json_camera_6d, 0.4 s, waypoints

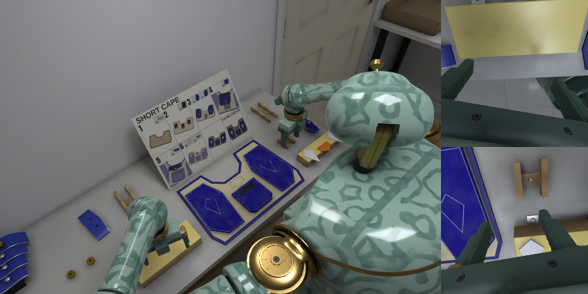R 266 -28 1176, 7 68 73, 71 -55 44, 68. L -153 296 873, 8 68 73, 92 -34 21, 110. Base. Camera 1746, -8 -67 -74
{"right": {"position": [0.266, -0.028, 1.176], "rotation": [-0.700, -0.487, 0.523, 0.711, -0.551, 0.438], "gripper": 0.068}, "left": {"position": [-0.153, 0.296, 0.873], "rotation": [-0.389, -0.654, 0.649, 0.917, -0.338, 0.210], "gripper": 0.110}, "base": [0.000, 0.000, 0.000]}

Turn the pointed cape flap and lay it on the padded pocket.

{"right": {"position": [0.355, -0.116, 1.261], "rotation": [-0.643, -0.528, 0.555, 0.762, -0.515, 0.392], "gripper": 0.068}, "left": {"position": [-0.153, 0.297, 0.873], "rotation": [-0.389, -0.653, 0.649, 0.917, -0.338, 0.211], "gripper": 0.110}, "base": [0.000, 0.000, 0.000]}
